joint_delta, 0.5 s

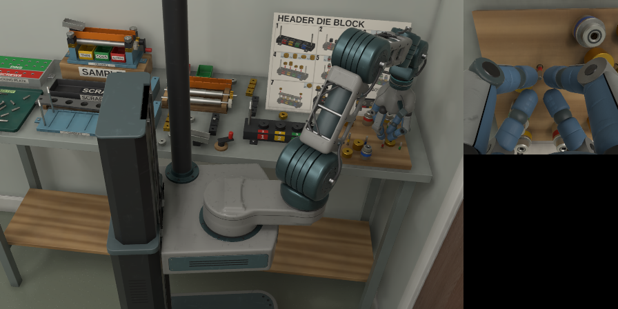R joints 4 -49 24 93 0 63 -80, 519 275 74, 0 0 -100, -56 83 0, 16, tips 0 -18 158, 17 0 157, 0 17 157, -18 0 157. Torso joints 545. Base. Camera -25 -837 963, 7 75 -65, 100 -7 3

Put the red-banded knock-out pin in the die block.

R505495522520500457501484t500509500i493500500m500492500r508500500 B500500500
